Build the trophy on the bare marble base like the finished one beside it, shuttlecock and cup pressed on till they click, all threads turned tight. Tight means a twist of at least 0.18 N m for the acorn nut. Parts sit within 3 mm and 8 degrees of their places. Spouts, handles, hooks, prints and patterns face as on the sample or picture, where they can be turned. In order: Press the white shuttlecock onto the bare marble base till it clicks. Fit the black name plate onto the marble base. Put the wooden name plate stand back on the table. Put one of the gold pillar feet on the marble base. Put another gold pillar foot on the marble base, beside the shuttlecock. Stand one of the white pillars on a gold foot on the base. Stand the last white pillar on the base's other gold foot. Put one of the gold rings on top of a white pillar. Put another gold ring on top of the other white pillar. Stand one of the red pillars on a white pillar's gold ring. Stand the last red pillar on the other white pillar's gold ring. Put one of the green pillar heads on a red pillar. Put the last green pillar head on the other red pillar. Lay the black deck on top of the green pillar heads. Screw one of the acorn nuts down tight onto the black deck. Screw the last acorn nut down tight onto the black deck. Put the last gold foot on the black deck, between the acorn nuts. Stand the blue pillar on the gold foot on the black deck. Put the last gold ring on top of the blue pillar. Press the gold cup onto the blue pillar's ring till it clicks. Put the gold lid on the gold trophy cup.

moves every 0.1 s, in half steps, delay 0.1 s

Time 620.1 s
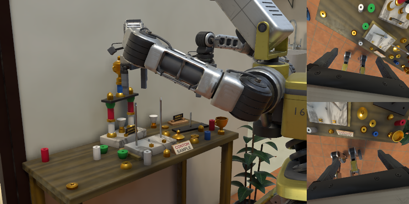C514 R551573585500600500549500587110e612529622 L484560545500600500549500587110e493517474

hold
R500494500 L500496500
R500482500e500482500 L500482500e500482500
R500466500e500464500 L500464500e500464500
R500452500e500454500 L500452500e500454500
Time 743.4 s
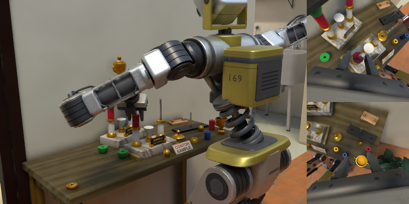C514 R573584633461591514533500594050e657507601 L482594575509580559599500484039e448559477

R495568534498510492494 L496444470494504501500
R493586535497512490500 L490454452488506503500
R494592536497514490500 L483472440483506503500
R495588534497516490500 L467490426480502502500
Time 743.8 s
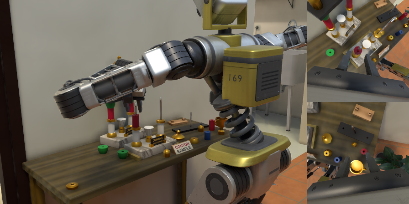C514 R571599641467593515541500591044e653518610 L481584567510584554598500481039e445552474

R494578532498514492500 L452504417480498502500
R495560522499508494500 L431506420483488503500
R497542511498504497500 L417502429489480502500
R500520504 L410498433493474500500
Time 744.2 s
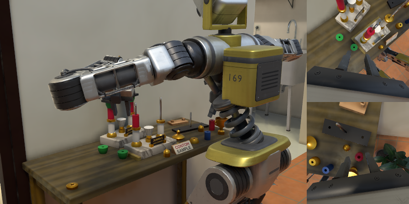C514 R570614647473595515548500588044e648532616 L468584551506590543599500486039e447542460

L409496431497470499500
L418496426500466500500
R500500500 L430498419500466500500
R500500500 L453500414500472500500
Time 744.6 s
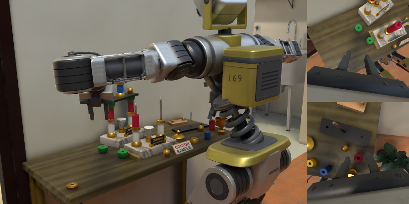C514 R570616647473595515548500587044e647534616 L452583538498591542600500505039e454528443

L474500418501478502500e565432444
L497498437501486502500
L512498458500494500500
L511500479
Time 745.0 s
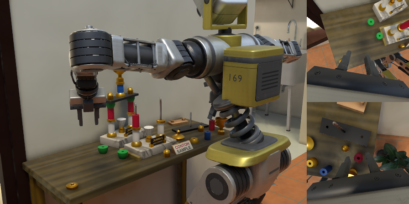C514 R570616647473595515548500587044e647534616 L446583520490590542597500522039e467514431

hold
L502502499
hold
R500502500
R500508500
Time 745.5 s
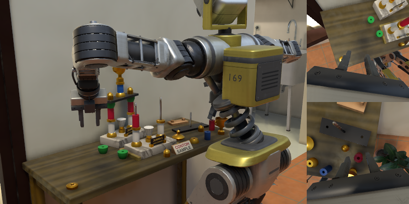C514 R570616647473595515548500587044e647534616 L447583518491590542597500522039e470511429

R500518500500502500500
R500528500
R501536497
R502534499
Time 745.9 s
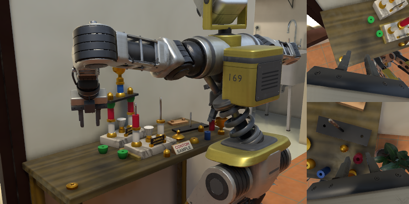C514 R570620647473595515549500587044e646536617 L447583518491591541597500522039e470511429

R500524500
R498516501
R500512500
hold
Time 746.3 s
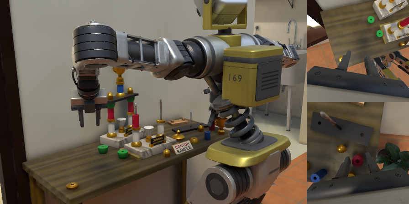C514 R570625647473595515549500587044e645539617 L447583518491591541597500522039e470511429

hold
R500500500500500500460
R500500500500500500460
R500500500500500500470
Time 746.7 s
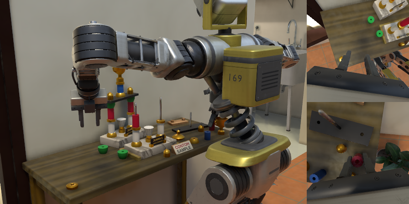C514 R570626647473595515549500587027e645539617 L447583518491591541597500522039e470511429

hold
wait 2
R496484498500498500500
R489464493
R472446484500494500500
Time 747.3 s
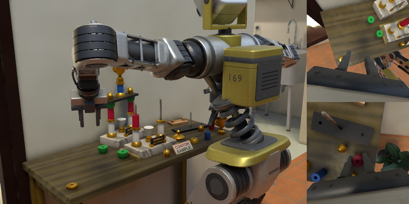C514 R570623646473595515549500587027e645539617 L447583518491591541597500522039e470511429

R456438473500490500500
R440434464500486500500
R433434459500484500500
R430436454500484500500
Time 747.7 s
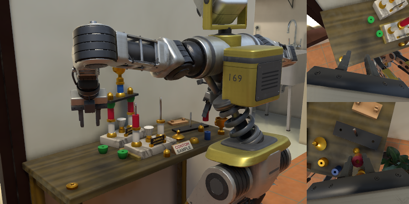C514 R560610640472595513541500591027e644539618 L447583518491591541597500522039e470511429

R429438452500484500500
R430438451500482500500
R432438450500482500500
R433438447500484500500e427524530
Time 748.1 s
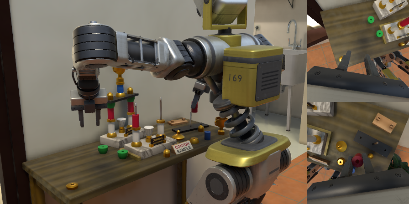C514 R546598631471595510531500595027e634546623 L447583518491591541597500522039e470511429

R435438446500484500500
R435438446500482500500
R435440443498484501500
R434442442498484501500
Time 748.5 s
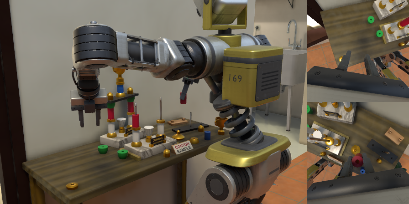C514 R530583619470595506517499598027e617551629 L447583518491591541597500522039e470512429

R434446437500484500500
R434450437500484500500
R434456437500486500500e400476505
R440468443500488500500e414466501
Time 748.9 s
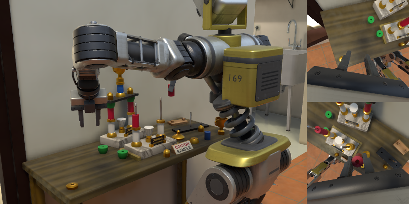C514 R518573607470595503507500600027e595551632 L447583518490591541597500522039e470512429

R448480452499490503500e434474496
R466496467498492501500
R481510484
R491510494500498500500
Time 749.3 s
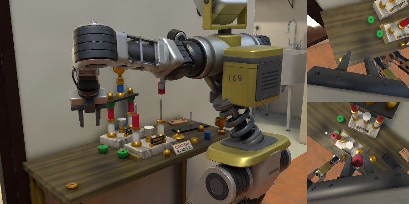C514 R507569596470595500499500600027e580546631 L447583518491591541597500522039e470512429

hold
hold
hold
R501506502
R500512500
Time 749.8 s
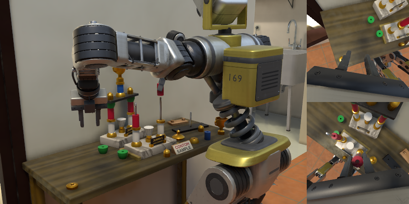C514 R506570596469595500499500600027e579546631 L447583518491591541597500522039e470512429

R500514500
R500514500
R502520499
R502528499
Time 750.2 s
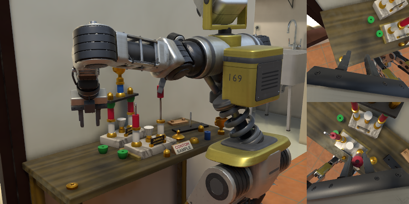C514 R506572596469595500499500600027e580548631 L447583518491591541597500522039e470512429

R500544500
R500558500
R500568500
R500570500
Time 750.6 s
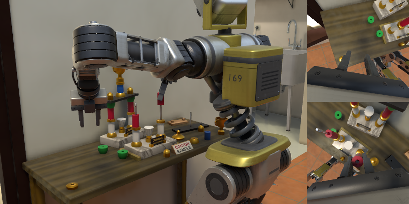C514 R506581596470595500499500600027e582552630 L447583518491591541597500522039e470512429

R500558500
R500542500
R500526500
R500520500
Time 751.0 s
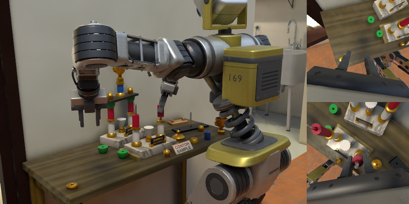C514 R506594596469595500499500600027e585558628 L447583518491591541597500522039e470512429

R500512500
R500508500500500500513
hold
hold
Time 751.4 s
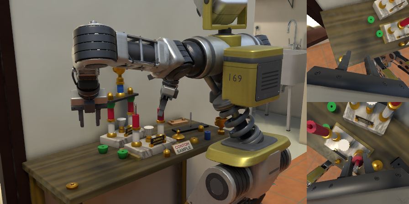C514 R506597596469595500499500600038e586559627 L447583518491591541597500522039e470512429

hold
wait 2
R503482501 L493502516
R505460501 L489506535
R513442502500502500500 L488520557497502499500
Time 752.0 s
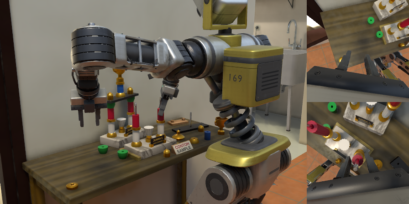C514 R507594596469595500499500600040e586559628 L446583521491591541597500522039e469513430

R526434501500504500500 L491534571496504500500
R542438503499506498500 L497546579496508500500
R556452508501508497500 L502556581495510499516
R574472518500512496500 L506562583495510499500
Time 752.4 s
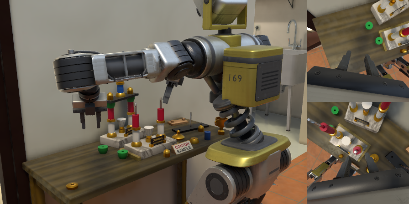C514 R512583596470595500502500600040e588554630 L445590534492592539598500519039e455527441

R586490530500514496500 L508562582495510499500
R588500549500516496500 L508560582494510501500
R584502566499514498500 L506558583494510501500
R576500578500512500500 L504556587496510500500
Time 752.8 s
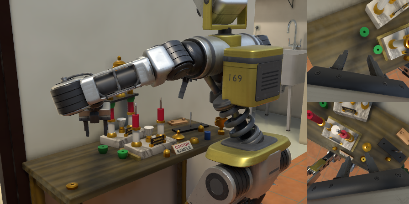C514 R529579603472596504512500599040e605550632 L446603551496593535599500512055e447546460

R570498584501512502500 L502554585496510500500
R568500585500514504500 L503552578496508500500e499536587
R571500583502514508500 L504548568497508499500
R580502573503514512500 L501540548498506501500
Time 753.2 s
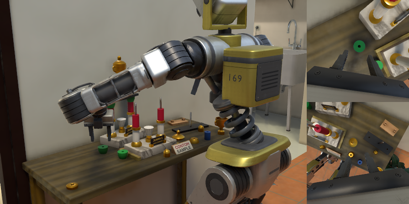C514 R547579622470595507522500597040e631541626 L447616571499595531600500504055e446557480

R587506559504514514500 L500532528
R590510537506512513500 L500516512500502500500
R585514516505510511500e568406412
R565514503502506508500e540432431
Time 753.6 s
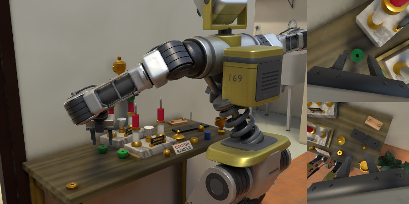C514 R565581633463592513531500595040e653521610 L447622576500595531600500501055e448560488

R542510493500504504500e523458453
R521506492
hold
hold
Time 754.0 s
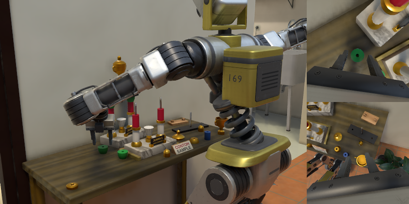C514 R573583632460591514533500594040e659510599 L447622576500595531600500501055e448561488

R500500500
L500502500
L500512500
L502520499
L502526499
